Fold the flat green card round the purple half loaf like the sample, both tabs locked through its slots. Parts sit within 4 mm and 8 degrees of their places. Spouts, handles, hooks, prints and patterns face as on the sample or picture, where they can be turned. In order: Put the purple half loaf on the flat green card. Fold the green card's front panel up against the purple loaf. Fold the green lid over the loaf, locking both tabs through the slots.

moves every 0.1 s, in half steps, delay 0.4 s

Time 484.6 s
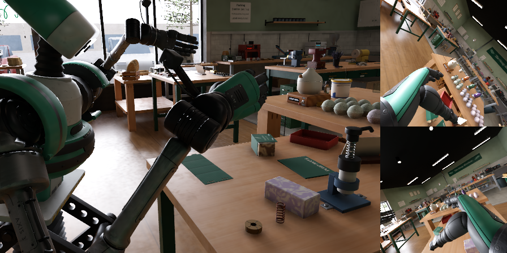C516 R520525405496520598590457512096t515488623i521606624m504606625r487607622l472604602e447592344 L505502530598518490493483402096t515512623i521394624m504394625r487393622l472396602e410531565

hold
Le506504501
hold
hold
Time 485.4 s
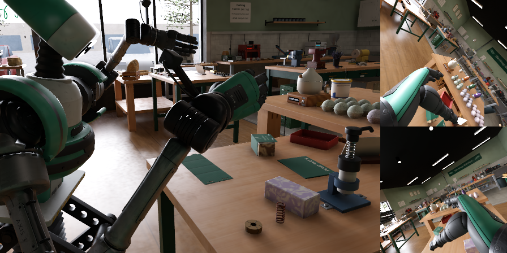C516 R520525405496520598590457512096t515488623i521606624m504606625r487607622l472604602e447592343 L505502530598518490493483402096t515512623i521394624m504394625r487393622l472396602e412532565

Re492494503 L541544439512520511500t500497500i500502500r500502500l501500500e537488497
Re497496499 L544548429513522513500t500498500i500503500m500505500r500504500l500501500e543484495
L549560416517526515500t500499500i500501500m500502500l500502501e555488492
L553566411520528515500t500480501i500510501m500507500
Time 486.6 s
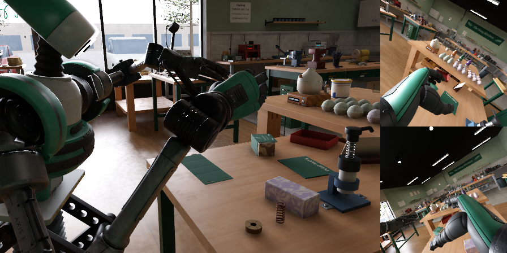C516 R519525405496520598589457512096t515488623i521606624m504606625r487607622l472604602e446592343 L528531490580545460455502411075t515496625i521407626m504406625r488405622l473408608e440530559

L545554424515524512500
L547554423515524512500
L547556423513524513500
L548554424513524513500e552498448
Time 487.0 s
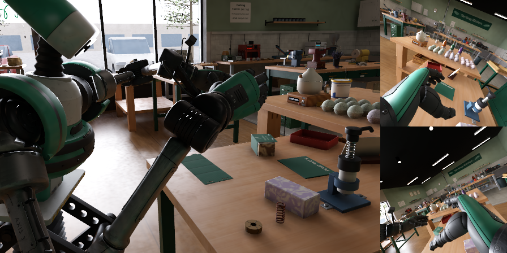C516 R520525405496520598590457512096t515488623i521606624m504606625r487607622l472604602e446592343 L537543474568556452439506421080t515500624i521406625m504406625r488405622l473408608e454530552

L548554424515524512500e550498445
L548552424515524512500
L547554423513524513500
L547552423513524513500
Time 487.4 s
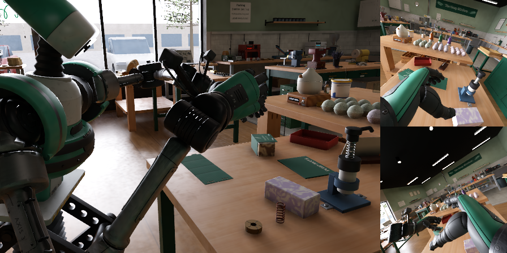C516 R520525405496520598590457512096t515488623i521606624m504606625r487607622l472604602e447592343 L546554459555566448427508432080t515500624i521406625m504406625r488405622l473408608e463531545

L542548430512520511500
L536540442511516509500
L525528459509512506500
L516516474504508502500
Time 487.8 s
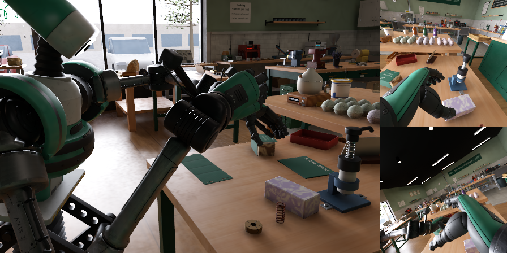C516 R520525405496520598590457512096t515488623i521606624m504606625r487607622l472604602e446592343 L556568440537577448414507449080t515500624i521405625m504406625r488405622l473408608e476532528

L508508490501504502500
hold
hold
L500498500
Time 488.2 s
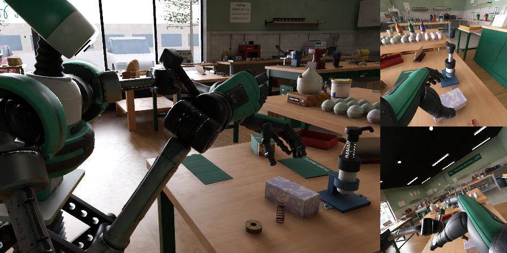C516 R520525405496520598590457512096t515488623i521606624m504606625r487607622l472604602e446592343 L561575431528582450409505458080t515500624i521405625m504406625r488405622l473408608e480533519

L500500500
L503512501
L506526501500498500500
L508546502499496498500
L509560499499496498500
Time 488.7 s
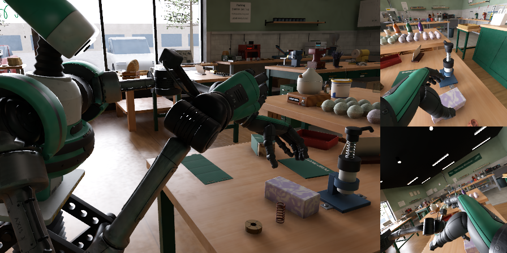C516 R520525405496520598590457512096t515488623i521606624m504606625r487607622l472604602e446592343 L562576430527582449409505459080t515500624i521405625m504406625r488405622l473408608e481534517

L508566497
L508560494500498500500
L506548494
L502534496
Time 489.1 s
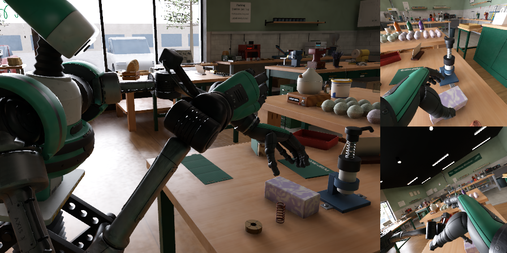C516 R520525405496520598590457512096t515488623i521606624m504606625r487607622l472604602e446592343 L563585430529582450410505457080t515500624i521405625m504406625r488405622l473408608e481538516

L501520497
L501512497
L500506500
hold
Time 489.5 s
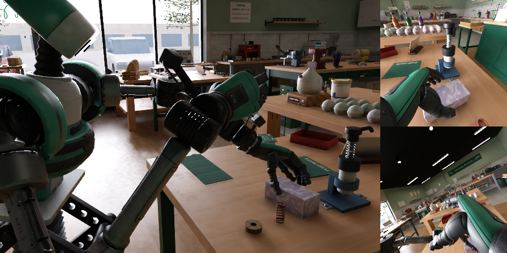C516 R520525405496520598590457512096t515488623i521606624m504606625r487607622l472604602e446592343 L565595429529582450410505457080t515500624i521405625m504406625r488405622l473408608e482543513

hold
hold
hold
L499498498t500496500i500502500m500503500r500503500l500504501
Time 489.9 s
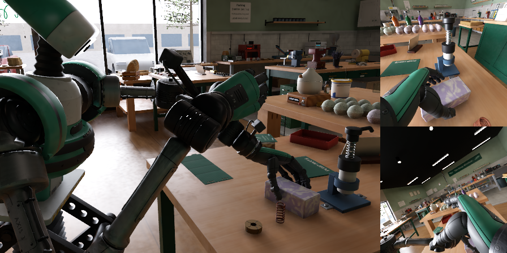C516 R520525405496520598590457512096t515488623i521606624m504606625r487607622l472604602e446592343 L565597429529582450410505456080t515500624i521405625m504406625r488405622l473408608e482544513

L498498497t500493500i500505500m500505500r500505500l500506501
L496500498m500505500r500505500
L496500498t500494500i500505500m500505500r500505500
Lt500494500i500505500m500505500r500505500l499494498
Lt500494500i500505500m500505500r500505500
Lt500495500i500505500m500505500r500505500
Lt500501500i500505500m500505500r500505500
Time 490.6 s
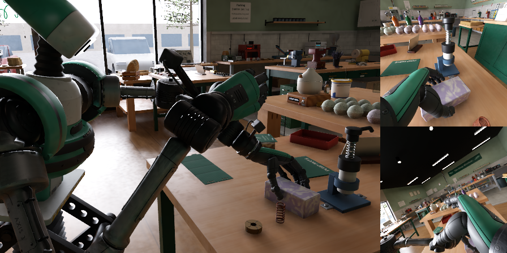C516 R520525405496520598590457512096t515488623i521606624m504606625r487607622l472604602e446592343 L564597429529582450410505456069t515494624i521410625m504410625r488410622l474416611e482544513

Lt500501500i501500500m500505500r500505500
Li500499500m500505500r500505500l499496499
Lt500499500i499500500m499500500r500504500
Lt500486500i499507500m500502500
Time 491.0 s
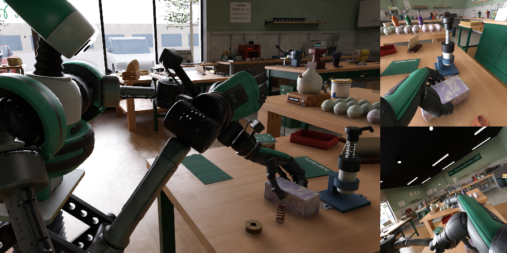C516 R520525405496520598590457512096t515488623i521606624m504606625r487607622l472604602e446592343 L564597429529582450410505456059t515490624i521415625m504416625r488416621l474414610e482544513

Lt501474497i500513499m500505499l500499500
Lt502466494i500517498m501509498l500501500
Lt502469494i500517498r500505499
Lt502468493i500519497m500512497l500501500
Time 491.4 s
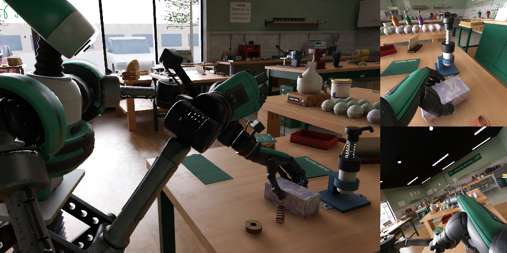C516 R520525405496520598590457512096t515488623i521606624m504606625r487607622l472604602e446592343 L564597429529582450410505456060t515491624i521415625m504419626r488421622l473411609e482544513

Ll500502501
hold
Lt501468493
Ll500499500
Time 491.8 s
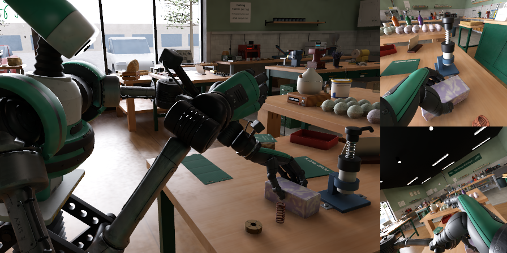C516 R520525405496520598590457512096t515488623i521606624m504606625r487607622l472604602e446592343 L564597429529582450410505456055t516487625i521417625m504419625r488421621l473411609e482544513

hold
hold
L497498499
hold
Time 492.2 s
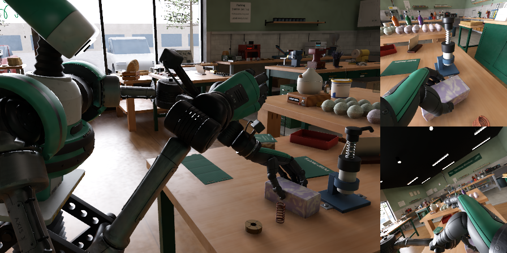C516 R520525405496520598590457512096t515488623i521606624m504606625r487607622l472604602e446592343 L564597429529582450410505456055t516488625i521417625m504419625r487422621l473412610e482544513

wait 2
L500490500
L499480498
L499462498
L498448501
L497434502
